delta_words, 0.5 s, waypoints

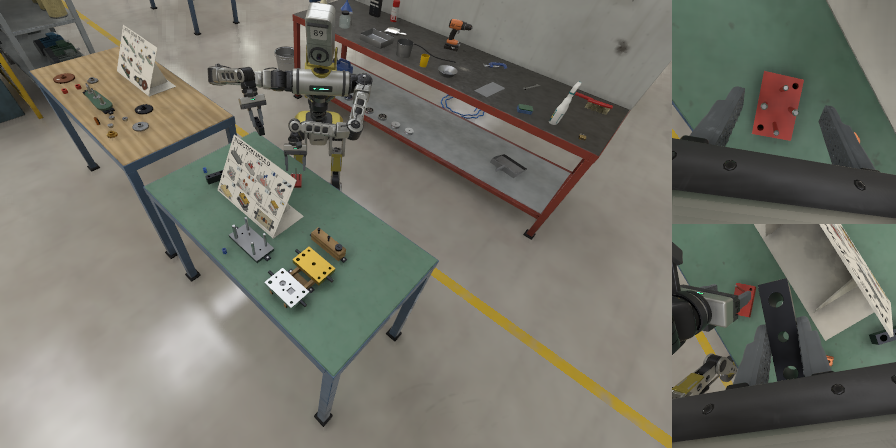R -293 947 1365, 23 86 -45, -89 0 -46, 26. L -122 1164 1317, 3 90 -44, -100 0 -6, 74. Base. Camera 2108, 5 77 64, 100 -7 0

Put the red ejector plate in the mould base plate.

R up 2 away 1 tipaway 0 close 12 L down 47 tipaway 0 B500500500
